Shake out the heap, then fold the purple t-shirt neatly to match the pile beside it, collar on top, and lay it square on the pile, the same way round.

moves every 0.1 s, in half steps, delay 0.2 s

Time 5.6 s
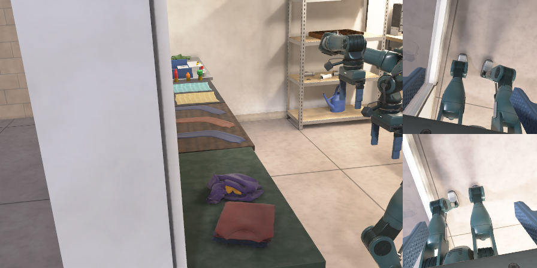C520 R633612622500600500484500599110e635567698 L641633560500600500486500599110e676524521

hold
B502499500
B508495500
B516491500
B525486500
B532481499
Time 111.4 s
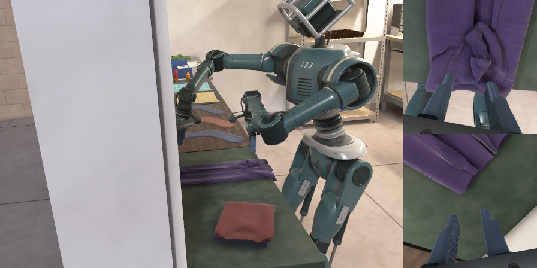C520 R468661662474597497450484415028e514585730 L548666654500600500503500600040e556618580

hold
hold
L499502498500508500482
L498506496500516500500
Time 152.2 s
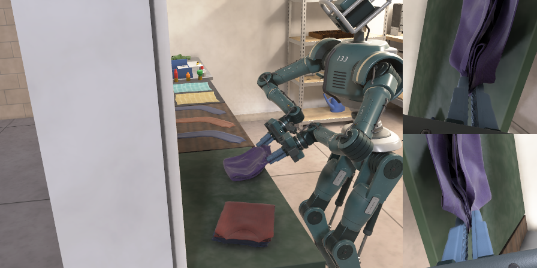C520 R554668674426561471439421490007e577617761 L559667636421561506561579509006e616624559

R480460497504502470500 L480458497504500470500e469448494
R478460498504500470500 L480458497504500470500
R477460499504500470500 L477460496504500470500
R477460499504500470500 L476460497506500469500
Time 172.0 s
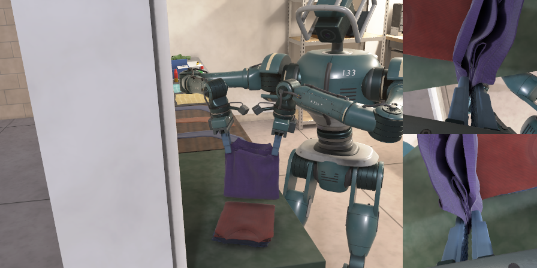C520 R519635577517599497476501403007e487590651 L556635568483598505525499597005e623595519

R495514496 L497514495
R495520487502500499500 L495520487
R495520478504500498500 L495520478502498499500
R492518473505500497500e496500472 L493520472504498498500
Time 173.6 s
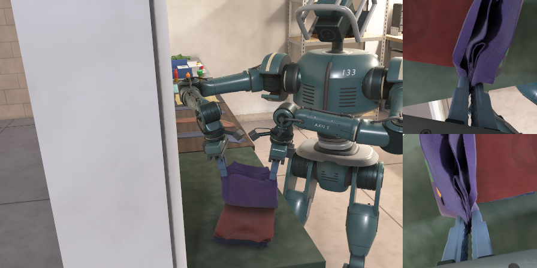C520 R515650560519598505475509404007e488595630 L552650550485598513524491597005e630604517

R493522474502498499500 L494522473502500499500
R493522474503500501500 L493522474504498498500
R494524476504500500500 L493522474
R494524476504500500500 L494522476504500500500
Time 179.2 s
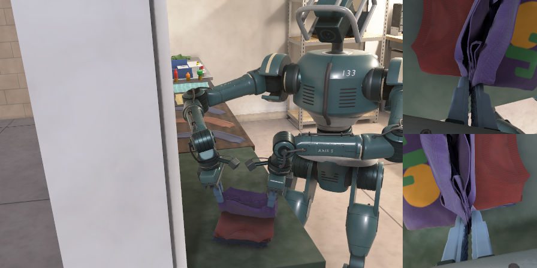C520 R511665544521597513476518405007e493601613 L548665534487597521524482595005e630610518

R498520483 L496522484502498499500
R496522484502500499500 L496522484502500499500
R494524485 L496524484502500499500
R496524484502500499500 L496524484502500499500
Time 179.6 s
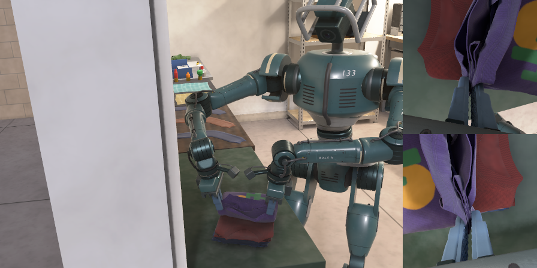C520 R510669540522596515476520405007e496603607 L547669531488597523524481595005e629612519

R497522486 L497524486
R498518488 L499518489503500501500
R498512492 L498512492
R500506496 L499506494
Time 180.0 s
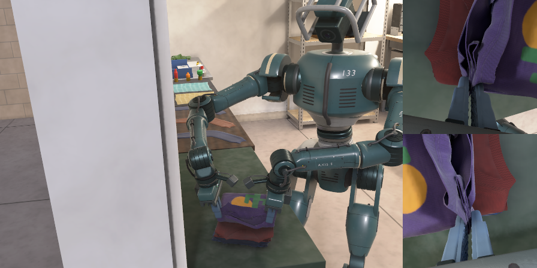C520 R509674537522596515477521405007e498605604 L546674528488596524524479595005e627613521

L499504498
hold
hold
hold
hold
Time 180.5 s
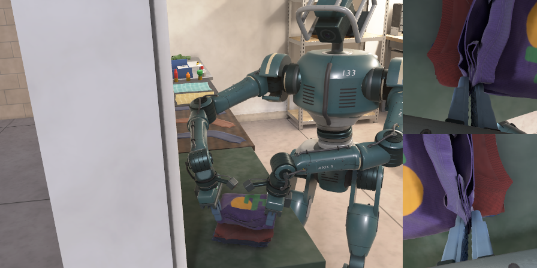C520 R509674537522596515477520405007e499605603 L546674528488596524524479595005e627614521

hold
hold
R500502500502500499500
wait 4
R500500496 L499502498499498498500
R499502494501498502500 L500502496
R500504491 L501504493500496500500
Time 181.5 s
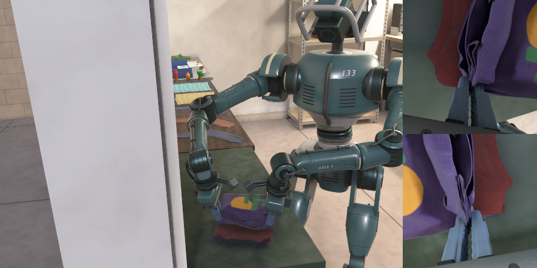C520 R509674537522596516477521405007e499606602 L546674528488596524524479595005e627614521

R500506488500496500500 L501506490500496500500
R499506487502498499500 L501508490502496499500
R499508489 L500510491
R500508491503498501500 L501510493
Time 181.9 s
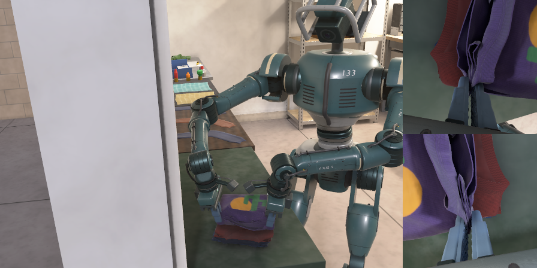C520 R509675535522596516478521405007e501606599 L546675526488596524522479595005e627614521

R499506494 L501508493
hold
R499504498
L499506498499500498500
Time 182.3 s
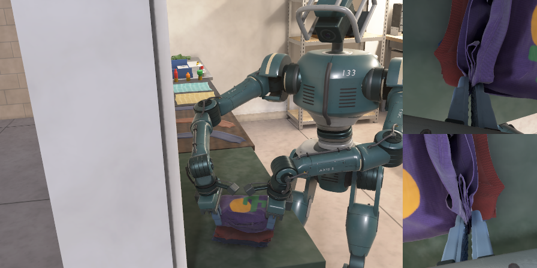C520 R509676534521596518479523405007e503606597 L546676525488596525521478595006e627614521

hold
hold
R498500496499500498527 L499506494498500501528
R498500492497500499500 L500506491496500500500
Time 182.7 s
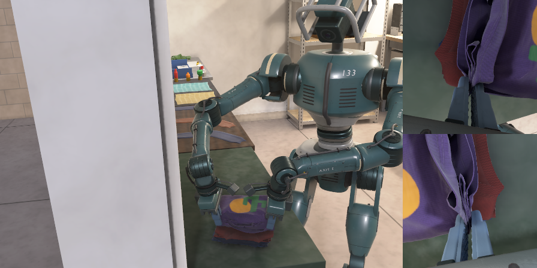C520 R509676534521596518479523405007e503607597 L546676525488596526521477595006e626614522

R498498488496500500500 L499504487494498501500
R497494486494500501500 L498496488494500501500
R497492486492500502500 L498494485492500502500
R496492484492500502500 L496494484492500502500
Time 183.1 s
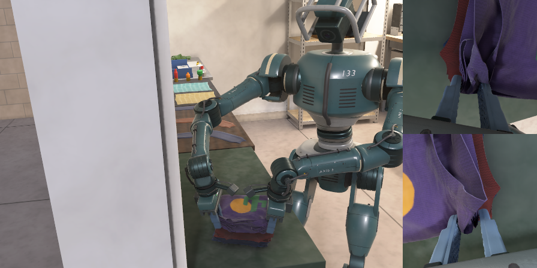C520 R509676532522596516479521405033e503606597 L546676523487597523521480596032e627614521

R496494484492500502500 L496494484492500502500
R496494484489500501500 L496494484489500501500
R498494483489500501500 L496494484489500501500
R497494486490500503500 L496494484490500503500
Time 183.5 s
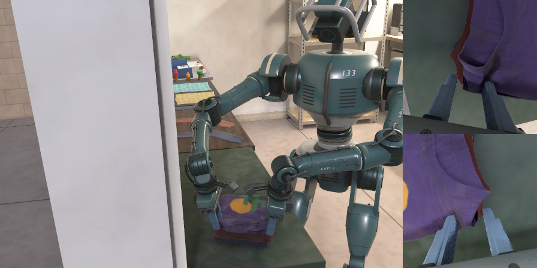C520 R508674529520597511479515403034e502606597 L545675520486598517521486597034e627613521

R499496487492500502500 L498496488492500502500
R498498492494500501500 L500498491
R499498494 L500498496498500501500
R499500498
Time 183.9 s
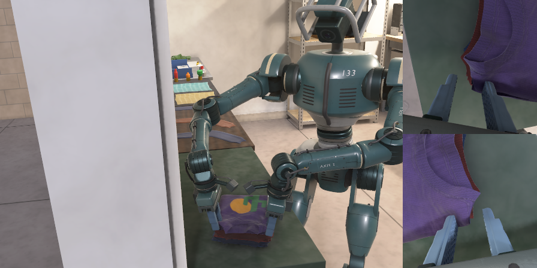C520 R507673525519598503478508403034e502606598 L545674517485598511522493597034e627612520

hold
hold
hold
R501490502 L500490500e500488496
R501478502498500501500 L499476503497500499500
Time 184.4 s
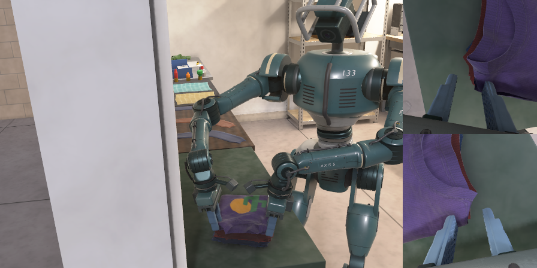C520 R507673525519598503478507403034e502606598 L545674517484598510522493597034e627612520

R500462504e486476512 L500460504
R502452508496500502500 L500450509497500499500
R504448511 L501446511
R503450514 L502450515498500501500
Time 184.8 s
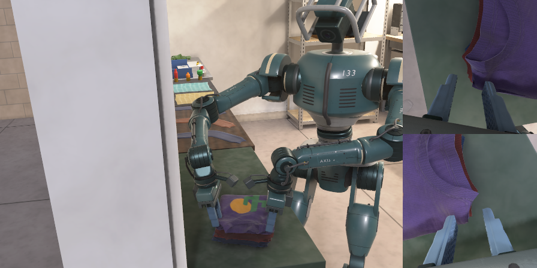C520 R507667526518598502478506403034e499602601 L545668517485598509521494598034e628607518

R500468509 L500468509498500501500
hold
R500502500500500500500 L500500500
hold
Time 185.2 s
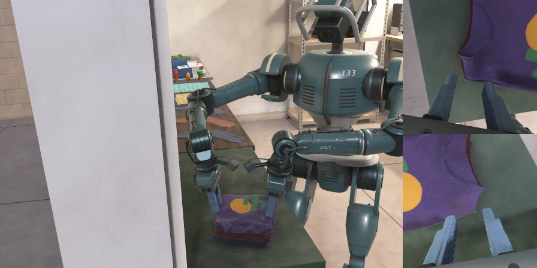C520 R508659528518598501478505402034e497599603 L545659520484598507521496598034e629604517

hold
R501480511499500498540 L502480508498500501540
R502460520497500499540 L505460518498500501540
R500450530497500499540 L508450527498500501540
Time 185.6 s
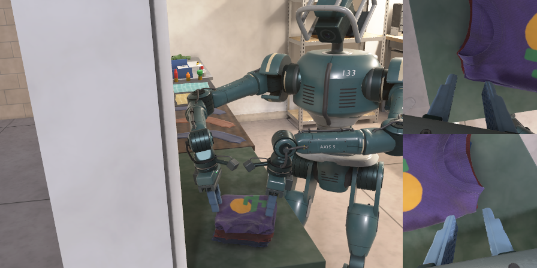C520 R508658529518598501478505402039e497598604 L545658520484598507521496598036e629604517

R501456536498498501540 L512456534500500500540
R501462538498498501540 L513460536498500501540
R502464540498500501534 L516464537498500501537e511480491
R500462541 L515464540e510478492
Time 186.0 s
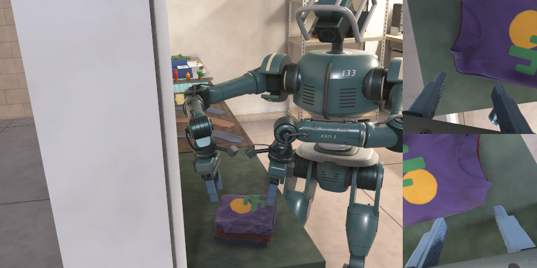C520 R508649535517598499479502402075e492595612 L547648527483598506521498598072e631600515

R500462541 L515464540
R500464541499498498500e486480542 L515464540499498498500
R501466543 L516464537
R499464544 L517462539498500501500
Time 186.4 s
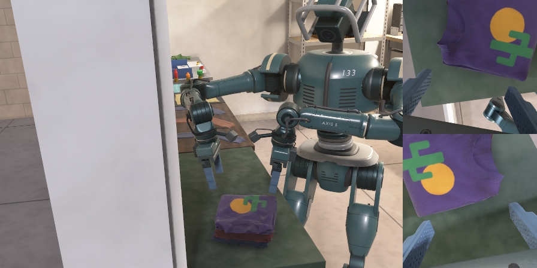C520 R508641544517598498479501402100e489591621 L551641535483598505521499598100e632596514

R500466541498500501500 L516464537
R500472532 L512472530
R499480523 L508480523499500498500
R500490512 L503490514
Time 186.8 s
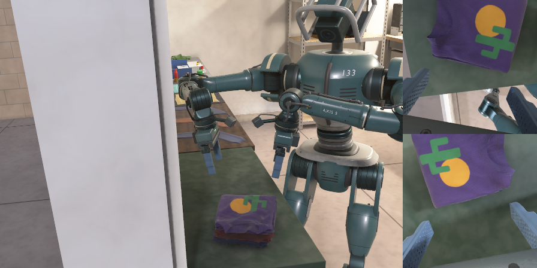C520 R508634552517598496479500402100e487589629 L554634542482598504521500598100e632593513

hold
hold
R500500500
hold
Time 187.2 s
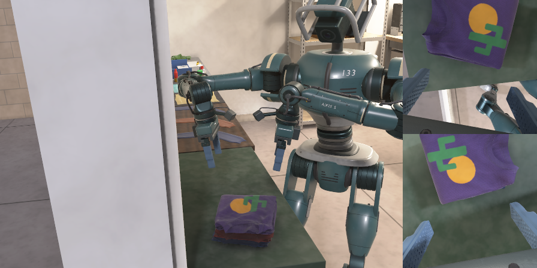C520 R508632554517598496479500402100e487588631 L554632544483598503521500598100e631592514

hold
hold
hold
hold
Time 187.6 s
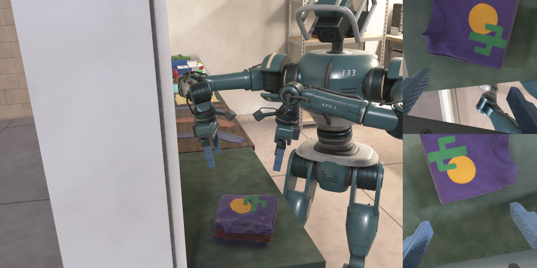C520 R508632554517598496480500402100e487588631 L554632544483599504521500598100e631592514

hold
hold
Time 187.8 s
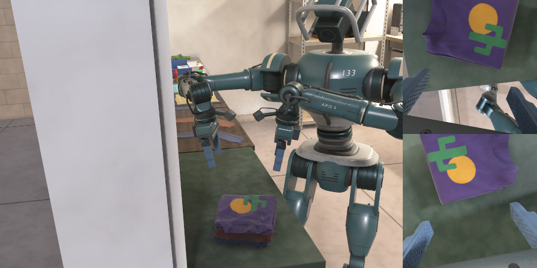C520 R508632554517598496479500402100e487588631 L554632544483599504521500598100e631592514

hold
hold
hold
hold
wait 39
done
